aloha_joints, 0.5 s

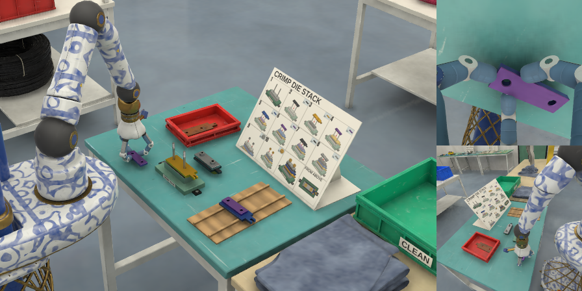R joints -37 38 -9 122 15 20 106, 391 187 10, 0 0 -100, -1 -100 0, 28, tips 0 -22 131, 19 10 131, -19 10 131. Torso joints 548. Base. Camera -522 -1468 1279, 51 66 -55, 80 -60 1
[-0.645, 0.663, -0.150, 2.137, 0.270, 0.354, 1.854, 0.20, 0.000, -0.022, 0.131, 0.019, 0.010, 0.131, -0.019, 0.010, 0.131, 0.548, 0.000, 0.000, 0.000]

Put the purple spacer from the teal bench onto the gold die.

[-0.663, 0.617, -0.172, 2.145, 0.259, 0.395, 1.864, 0.09, 0.000, -0.015, 0.127, 0.005, 0.003, 0.122, -0.004, 0.004, 0.122, 0.548, 0.000, 0.000, 0.000]
